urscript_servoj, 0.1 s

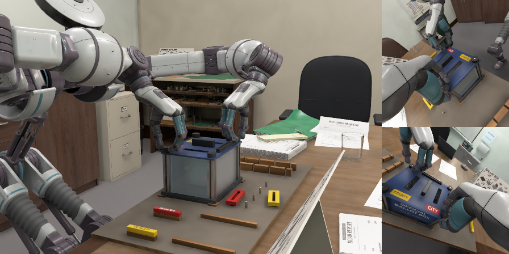R joints 150 49 -106 139 66 -85 99, 585 -111 914, -2 -1 -100, 99 -12 -2, 28, tips 21 34 153, 34 82 155, 9 82 155. L joints 131 41 -90 92 125 -74 -60, 728 76 914, 0 2 -100, 32 95 2, 27, tips 22 -34 153, 34 -81 155, 9 -82 155. Torso joints 275. Base. Camera 1177 -1154 1223, -43 88 -21, 90 44 -1
servoj([2.6132, 0.8549, -1.8473, 2.4314, 1.1433, -1.4805, 1.7201]) # right
rq_move(196) # right
set_thumb([0.021, 0.034, 0.153]) # right
set_index([0.034, 0.082, 0.155]) # right
set_middle([0.009, 0.082, 0.155]) # right
servoj([2.2893, 0.7139, -1.5739, 1.6123, 2.1773, -1.2910, -1.0552]) # left
rq_move(197) # left
set_thumb([0.022, -0.034, 0.153]) # left
set_index([0.034, -0.081, 0.155]) # left
set_middle([0.009, -0.082, 0.155]) # left
set_torso([0.275])
set_base([0.000, 0.000, 0.0000])

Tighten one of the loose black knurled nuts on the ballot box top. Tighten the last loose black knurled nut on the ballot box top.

servoj([2.5963, 0.9895, -1.8435, 2.4244, 1.1560, -1.1949, 1.2482]) # right
set_middle([0.009, 0.083, 0.155]) # right
servoj([2.3433, 0.8066, -1.6430, 1.7633, 2.0266, -1.0309, -0.6205]) # left
set_middle([0.009, -0.081, 0.155]) # left
